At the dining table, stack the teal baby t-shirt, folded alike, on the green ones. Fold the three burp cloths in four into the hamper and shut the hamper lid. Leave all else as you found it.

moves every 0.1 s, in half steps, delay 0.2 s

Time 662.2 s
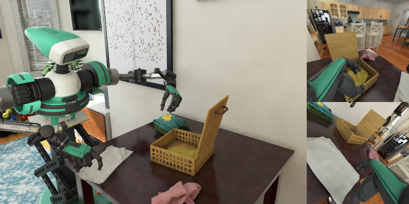C518 R430641465515599501599485495080t515499624i524594625m506594625r490540566l479539560e318573451 L516602530458578454439514578040t515481624i524426625m506426625r490460566l479461560e479586643

R503504496500476490500
R503506496502478488500
R503508496506478487500
R503512494507478485500
R503514494507480483500
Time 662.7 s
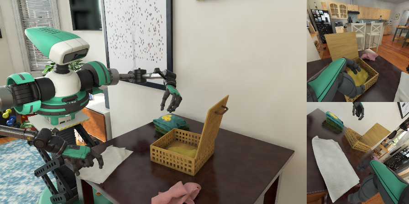C518 R431641464523597505596477518080t515499624i524594625m506594625r490540566l479539560e317574452 L516602530458578454439514578040t515481624i524426625m506426625r490460566l479461560e479586643

R503518494507480483500
R505520495507480483500
R507522497507480483500
R507524497507480483500
R507528495507480483500e519540497
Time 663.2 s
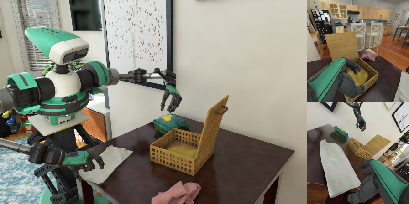C518 R433644462535592518585460535080t515499624i524594625m506594625r490540566l479539560e318581452 L516602530458578454439514578040t515481624i524426625m506426625r490460566l479461560e479586643

R507528495507478483500e521544498
R507530495507480485500e524544500
R509526496507482485500e524540502
R506524499504484487500e524536504
R504522499504488491500e520528504
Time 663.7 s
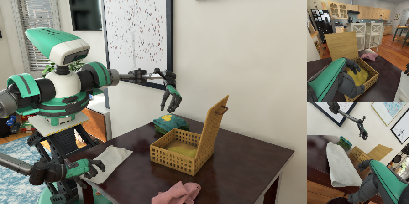C518 R435650462544584531571446545080t515499624i524594625m506594625r490540566l479539560e324593451 L516602530458578454439514578040t515481624i524426625m506426625r490460566l479461560e479586643

R504514499503492494500e514518502
hold
hold
hold
hold
